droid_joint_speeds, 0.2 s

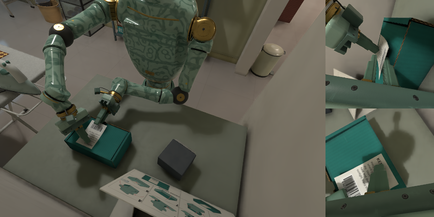R joints 100 15 -104 55 132 -58 -28, 677 -34 877, 20 49 -85, 96 -29 6, 0. L joints 49 2 -71 91 -11 -93 14, 590 -41 878, 98 2 -19, -19 0 -98, 14. Torso joints 252. Base. Camera 879 341 1532, -58 -19 -79, -39 92 6

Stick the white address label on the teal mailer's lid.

[0.00, 0.00, 0.00, 0.01, 0.00, 0.00, 0.01, 1.00, -0.13, 0.01, 0.00, 0.21, -0.03, -0.16, -0.04, 0.87, 0.000, 0.000, 0.000, 0.00]
